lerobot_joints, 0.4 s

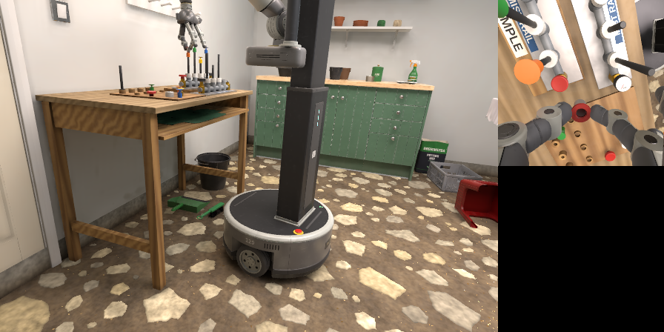R joints -56 49 -77 97 19 96 131, 589 57 1090, -7 2 -100, -98 18 7, 20, tips 0 -23 175, 30 98 175, 0 21 178, -30 99 175. Torso joints 802. Base. Camera -606 1357 999, 48 -81 -32, -85 -52 5
{"j1.pos": -55.9, "j2.pos": 48.8, "j3.pos": -77.2, "j4.pos": 96.7, "j5.pos": 19.2, "j6.pos": 95.6, "j7.pos": 130.7, "grip.pos": 13, "thumb_x.pos": 0.0, "thumb_y.pos": -22.7, "thumb_z.pos": 175.1, "index_x.pos": 30.3, "index_y.pos": 98.5, "index_z.pos": 175.2, "middle_x.pos": 0.0, "middle_y.pos": 20.9, "middle_z.pos": 177.6, "ring_x.pos": -30.3, "ring_y.pos": 99.1, "ring_z.pos": 174.8, "t1.pos": 801.7, "forward.pos": 0.0, "left.pos": 0.0, "turn_left.pos": 0.0}

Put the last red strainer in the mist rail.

{"j1.pos": -46.5, "j2.pos": 44.7, "j3.pos": -77.7, "j4.pos": 99.5, "j5.pos": 15.5, "j6.pos": 93.3, "j7.pos": 121.2, "grip.pos": 4, "thumb_x.pos": 0.0, "thumb_y.pos": -16.3, "thumb_z.pos": 172.8, "index_x.pos": 30.3, "index_y.pos": 98.1, "index_z.pos": 175.4, "middle_x.pos": 0.0, "middle_y.pos": 11.1, "middle_z.pos": 174.0, "ring_x.pos": -30.3, "ring_y.pos": 98.6, "ring_z.pos": 175.1, "t1.pos": 801.7, "forward.pos": 0.2, "left.pos": 0.0, "turn_left.pos": 0.0}
